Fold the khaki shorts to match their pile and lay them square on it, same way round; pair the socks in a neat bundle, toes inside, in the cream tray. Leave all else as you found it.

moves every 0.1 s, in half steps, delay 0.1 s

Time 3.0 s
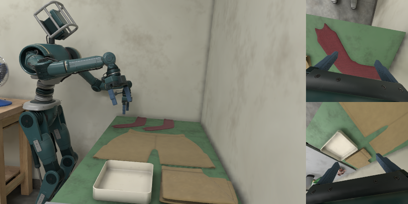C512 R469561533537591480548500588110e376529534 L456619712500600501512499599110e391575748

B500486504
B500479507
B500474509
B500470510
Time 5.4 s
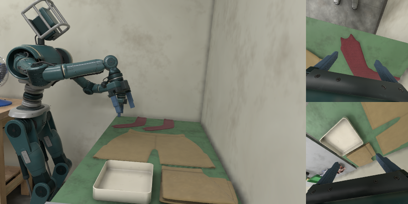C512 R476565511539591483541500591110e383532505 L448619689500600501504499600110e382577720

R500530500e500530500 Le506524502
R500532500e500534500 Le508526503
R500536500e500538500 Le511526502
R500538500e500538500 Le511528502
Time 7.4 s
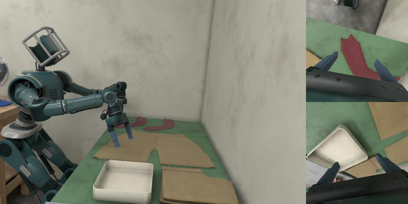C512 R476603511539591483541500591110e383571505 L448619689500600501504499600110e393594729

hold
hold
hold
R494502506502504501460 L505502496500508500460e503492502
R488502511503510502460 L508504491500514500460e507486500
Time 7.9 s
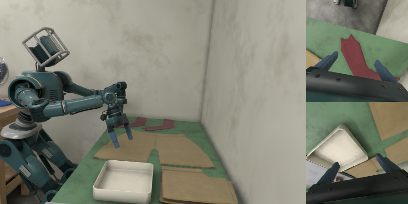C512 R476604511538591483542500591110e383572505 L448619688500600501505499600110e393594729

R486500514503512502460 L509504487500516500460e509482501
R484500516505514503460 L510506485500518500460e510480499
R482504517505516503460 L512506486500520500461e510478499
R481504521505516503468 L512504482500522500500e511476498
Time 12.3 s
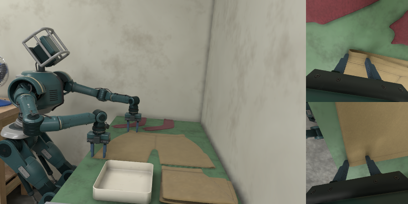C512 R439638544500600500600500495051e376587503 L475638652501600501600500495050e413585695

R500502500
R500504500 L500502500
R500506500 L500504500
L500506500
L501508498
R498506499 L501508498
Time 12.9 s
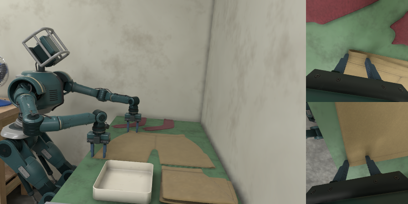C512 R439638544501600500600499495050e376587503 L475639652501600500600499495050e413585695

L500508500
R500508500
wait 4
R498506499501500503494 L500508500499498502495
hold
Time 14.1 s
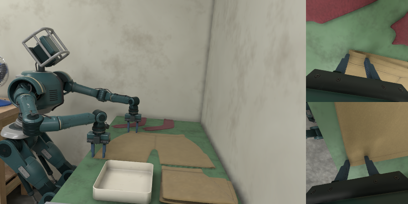C512 R439638544501600500600499495045e375588503 L475639652501600500600499496045e413586695

L499508502501500503497
L499508502499500502500
R497508501501500503494 L497508501500500500497
hold
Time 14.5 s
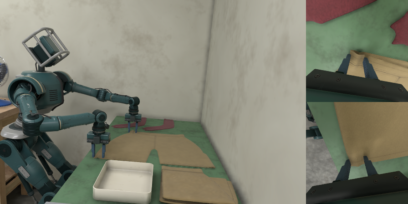C512 R439638544501600500600499495036e375588503 L475639652501600500600499496035e413586695

L500508500501500503497
R498506499
R498508499501500503495 L499508502501500503497
hold
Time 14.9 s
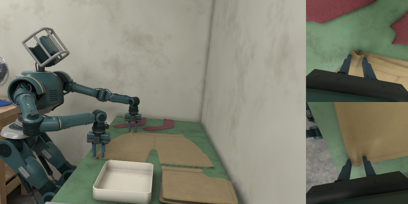C512 R440638544501600500600499495030e375588503 L475639652501600500600499496030e413585694

hold
hold
R496506499499500502494 L499510502500500500494
hold
R498508499 L499508502
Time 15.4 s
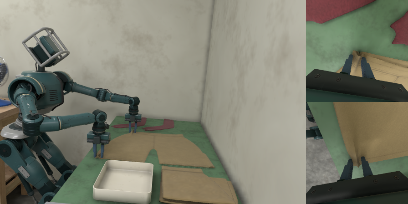C512 R439638544501600500600499495024e375588503 L476639652501600500600499496024e413586695

R498508499501500503500
R498508499501500503495 L499508502501500503494
hold
R498508499501500503494 L499510502502500501495
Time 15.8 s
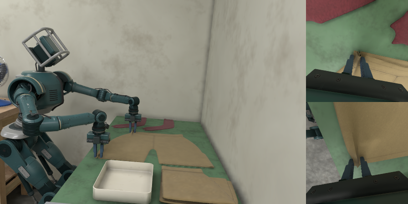C512 R439638544501600500600499495020e375588503 L476639652501600500600499495019e413585695

hold
L497508501
R498508499499500502500
R498506499499500502494 L499510502501500503494
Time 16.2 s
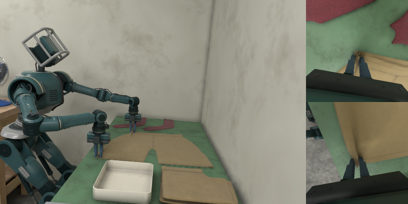C512 R439638544501600500600499495015e375588503 L475639652501600500600499495014e413586695

hold
R498508499 L499508502
hold
R498508499499500502495
hold
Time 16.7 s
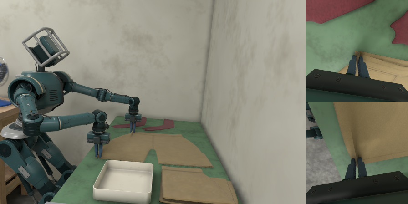C512 R439638544501600500600499495008e375588503 L476639652501600500600499495008e413585694

hold
R498506499 L499510502
hold
R498508499
hold
L499508502
hold
hold
hold
R498506499 L499510502
hold
hold
R498508499
L499508502
hold
hold
hold
hold
L499510502
R498506499
hold
R498508499
hold
L499508502
hold
hold
hold
hold
R498506499 L499510502
hold
R498508499
hold
hold
L499508502
hold
hold
hold
R498506499 L499510502
hold
hold
R498508499
L499508502
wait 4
R498506499 L499510502
hold
hold
R498508499
hold
L499508502
hold
hold
R497504498 L494506501500498500500
R492500497 L492502502499498497500
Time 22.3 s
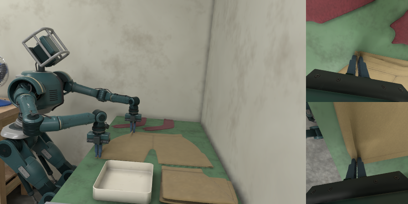C512 R439638544501600500600499496005e375588503 L476639652501600500600499495008e413585694

R487496498 L488498504501500496500
R484494499 L485496504501500496500
R481490499 L482494502501500496495
R476490501 L479492503499500494500
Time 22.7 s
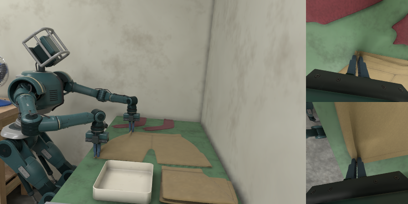C512 R437637544501600500600499496005e374587502 L473638652504600500600496496008e412587699

R471490500502500501500 L472490503500500493500
R466490501 L467490502500500493500
R458490501 L460492502500500493500
R454490500499500502500 L455492503500498493500
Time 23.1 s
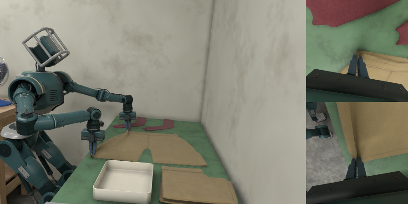C512 R431635544500600500600500496005e370585499 L467636652509600500599491496005e409588706

R448492502 L449492504500498493500
R443494503 L446494502500500493500
R438496502 L441496502500500493500
R437496501 L438496502500500493500
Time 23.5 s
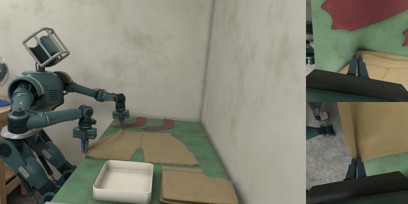C512 R418633545500600500600500496005e360582494 L455635653516599499599484496005e404590716

R435496500 L437498504500500493500
R436496503 L437498504500500493500
R438498502501500503500 L440500503499500494500
R442500500 L445500504501500496500
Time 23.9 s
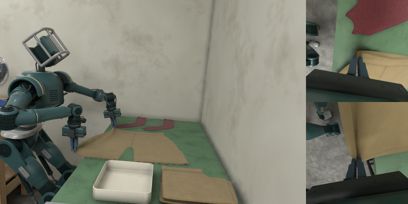C512 R405632545500600500600500496005e353578491 L443634654522598499598478496005e400592721

R447500500 L450500503501500496500e487498520
R456500502 L456500502501500496500
R473500501 L474500502
hold
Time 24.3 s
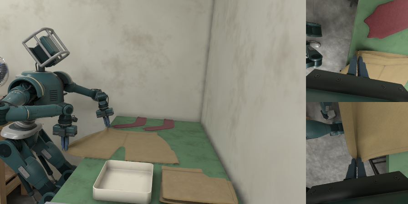C512 R394632546499600500600501496005e345573489 L432634654525597499597475496005e397592726

hold
hold
hold
hold
R509478501499500497500 L506484499499500497500
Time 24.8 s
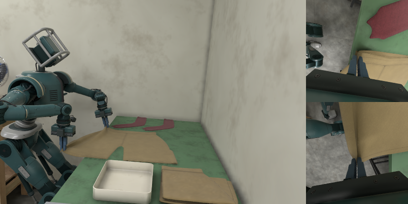C512 R393632546499600500600501496005e344573489 L431634654525597499597475496005e396592726

R518454502 L509470497
R521446502499500497500 L509468497501500496500
R519448501 L511472498
R522446500499502497500 L513472499
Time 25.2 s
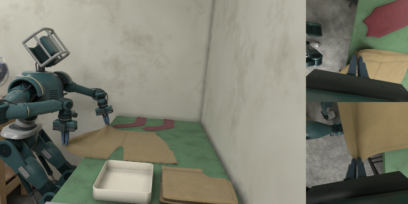C512 R396623546501600500600499496005e347573489 L432629654527596499596473496005e398590725

R527442499501500496500 L514472500499500497500
R532438500500500493500 L517470499501500496500
R537436498499500490500 L519468501501500496500
R543436497498500484500 L522468500501500496500
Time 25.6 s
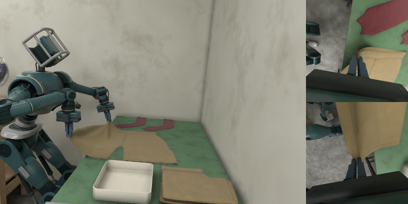C512 R401612546504600500600496495005e351573490 L435623653529596499596471496005e400588724

R546436500499500480500e524490504 L526468501501500496500
R549436499500500478500 L527468499501500496500
R553436497498500477500 L527468499499500494500
R557438497499500476500 L530468498499500494500
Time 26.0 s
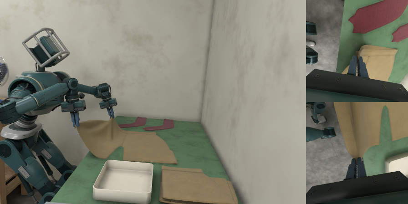C512 R413596545520598499598480496005e359571492 L441615653532595499595468496005e402584722

R563440499499500476500 L533470501
R567444497499500480500 L534472499501500503500
R572450497498500484500e542486516 L537474498500500507500
R574458497e543474519 L537478498500500507500
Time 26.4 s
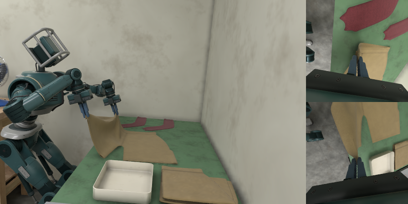C512 R425585545534594499594466496005e365570494 L448609653532595499595468496005e404581720

R576462498e545468523 L539480500500500507500e508488491
R576468498e545474526 L539484500502500508500e516480477
R575474495499502497500e546484528 L538488497502500508500e510488485
R574480494e540476529 L538488497500500507500
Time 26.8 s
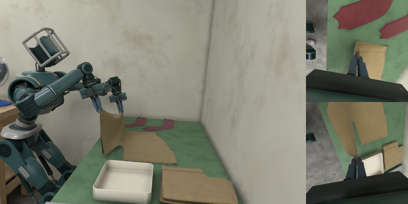C512 R443575544536593499593463496005e378563501 L457605653525597499597475496005e409576714

R570486496e533476527 L536492500500500507500
R566488498 L534494499502500508500
R564494497 L533494501500500507500
R557498497 L529498500501500506500
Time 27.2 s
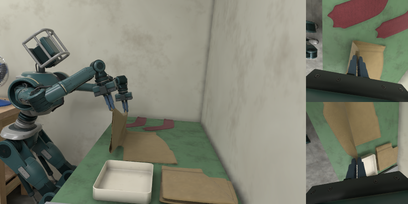C512 R458572543537593498593463495005e386560508 L465603652519598499598481496005e412575708

R553500497 L527500499501500506500
R547502498 L524500499501500506500
R540504498 L520502499
R523502498 L510502499
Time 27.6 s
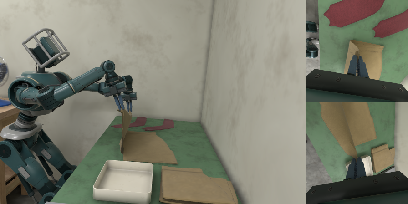C512 R468572543537593498593463495005e390558512 L470603652515599499599485496005e413573704

L502500501500500500500
hold
hold
hold
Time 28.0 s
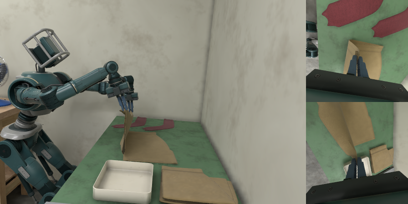C512 R471572543537593498593463495005e392558514 L471603652514599499599486496005e414573703

hold
hold
hold
R500500500
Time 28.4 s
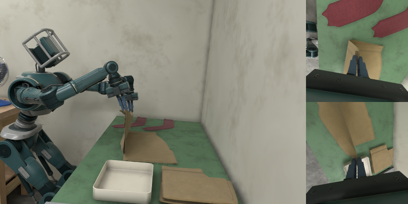C512 R471572543537593498593463495005e392558514 L471603652514599499599486496005e414573703

hold
hold
hold
hold
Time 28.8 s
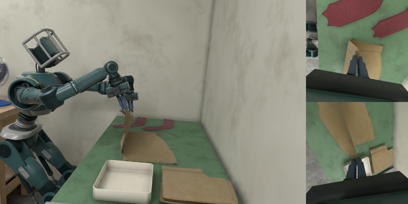C512 R471572543537593498593463495005e392558514 L471603652514599499599486496005e414573703

hold
hold
hold
hold
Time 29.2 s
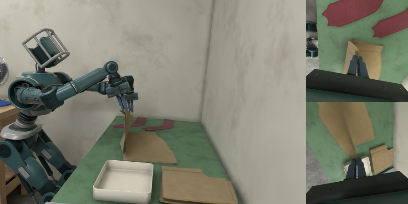C512 R471572543537593498593463495005e392558514 L471603652514599499599486496005e414573703

hold
R497498501 B501500500
R494498501 L496500499 B503500500
R493500500 L493500500 B504500500
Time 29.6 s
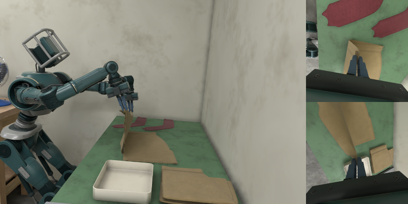C512 R471572543537593498593463495005e392558514 L471603652514599499599486496005e414573703

R491500499 L489500502 B505500500
R487500498 L486500500 B506500500
R484500499 L486500500 B507500500
R483500501 L483500501 B508500500
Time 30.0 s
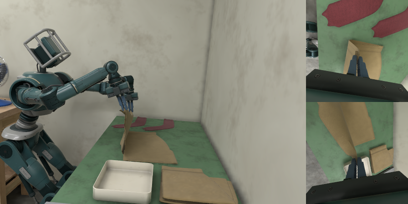C512 R471572543537593498593463495005e393559512 L471603652515599499599485496005e415574705

R482500502 L480500501 B510500500
R478500500 L479500503 B511500500
R478500500 L477500502 B511500500
R476498501 L476500501 B512500500
